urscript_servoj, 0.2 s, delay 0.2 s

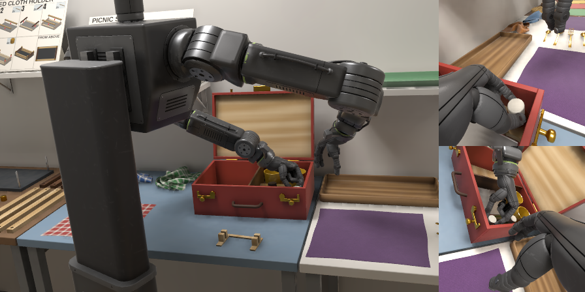R joints 49 69 -74 98 102 -40 -50, 459 -287 982, 0 0 -100, 47 88 0, 66, tips 13 0 104, 20 79 105, 5 78 106, -8 34 55, -18 33 50. L joints 51 4 -96 62 45 -17 65, 477 -171 890, -24 -53 -82, -91 42 0, 9, tips 12 -24 104, 13 -54 105, 6 -37 53, -8 -36 47, -18 -35 43. Torso joints 895. Base. Camera -725 -876 1468, 74 61 -29, 61 -78 -8
servoj([0.8495, 1.2118, -1.2986, 1.7134, 1.7756, -0.7062, -0.8710]) # right
rq_move(45) # right
set_thumb([0.013, 0.000, 0.104]) # right
set_index([0.020, 0.079, 0.105]) # right
set_middle([0.005, 0.078, 0.106]) # right
set_ring([-0.008, 0.034, 0.055]) # right
set_little([-0.018, 0.033, 0.050]) # right
servoj([0.8973, 0.0686, -1.6795, 1.0771, 0.7878, -0.2953, 1.1283]) # left
rq_move(225) # left
set_thumb([0.012, -0.024, 0.104]) # left
set_index([0.013, -0.054, 0.105]) # left
set_middle([0.006, -0.037, 0.053]) # left
set_ring([-0.008, -0.036, 0.047]) # left
set_little([-0.018, -0.035, 0.043]) # left
set_torso([0.895])
set_base([0.000, 0.000, 0.0000])

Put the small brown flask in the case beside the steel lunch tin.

rq_move(46) # right
set_thumb([0.012, 0.000, 0.104]) # right
set_middle([0.005, 0.079, 0.106]) # right
set_ring([-0.009, 0.034, 0.055]) # right
rq_move(215) # left
set_thumb([0.012, -0.022, 0.104]) # left
set_index([0.013, -0.057, 0.105]) # left
set_base([0.000, 0.000, -0.0005])
